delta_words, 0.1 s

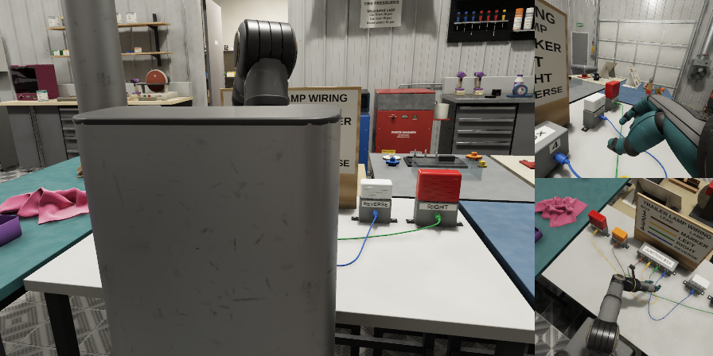R 91 293 945, 32 73 60, 95 -24 -21, 17, tips 12 19 105, 13 60 106, 6 36 62. Base. Camera 463, -1 29 96, 100 3 0

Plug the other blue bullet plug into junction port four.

done
